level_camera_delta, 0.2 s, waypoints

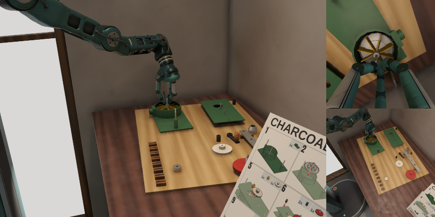R -6 497 1355, -6 100 0, -56 -3 83, 0, tips 0 -7 151, 9 5 153, -6 3 152. Base. Camera 562, -2 37 93, 100 5 0

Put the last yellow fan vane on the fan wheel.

R499506500500496504508t500513492i477487484m519489487 B500500500
